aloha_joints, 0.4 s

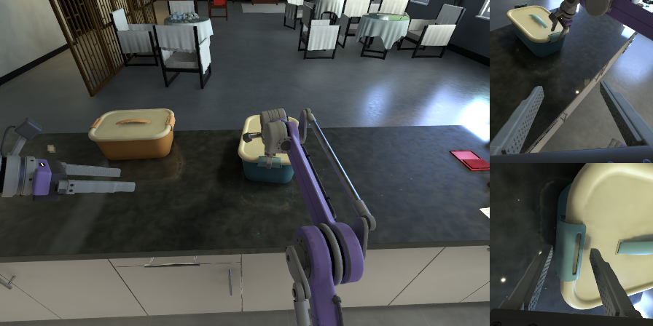R joints -6 52 79 -7 62 106, 762 -125 155, 39 -6 -92, 91 -14 40, 52. L joints 38 -6 83 61 92 99, 414 240 393, 46 -71 -53, -73 -64 23, 80. Torso joints 318. Camera 42 -3 741, 77 -3 -64, -4 -100 0
[0.660, -0.097, 1.443, 1.069, 1.608, 1.734, 1.00, -0.097, 0.899, 1.386, -0.118, 1.084, 1.857, 0.66, 0.318]

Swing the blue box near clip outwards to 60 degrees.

[0.660, -0.097, 1.443, 1.069, 1.608, 1.734, 1.00, -0.093, 0.920, 1.393, -0.113, 1.087, 1.853, 0.16, 0.318]
